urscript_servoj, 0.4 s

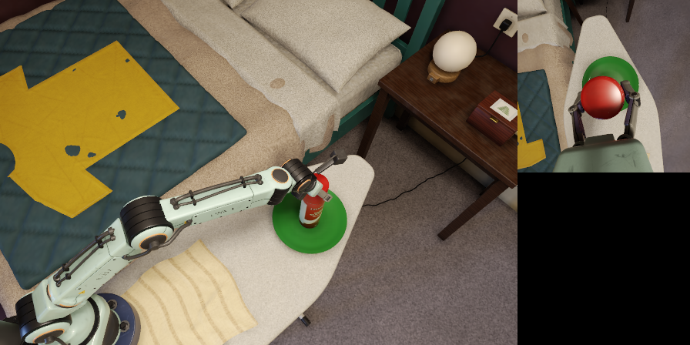R joints 58 49 -2 64 -14 42 -9, 329 -477 1075, 33 -27 -90, -63 -78 0, 55. Camera -68 -406 1884, 47 7 -88, 9 -100 -3
servoj([1.0193, 0.8600, -0.0395, 1.1191, -0.2410, 0.7320, -0.1581])
rq_move(102)

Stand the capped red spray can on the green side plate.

servoj([1.0189, 0.8613, -0.0400, 1.1208, -0.2407, 0.7286, -0.1586])
rq_move(1)
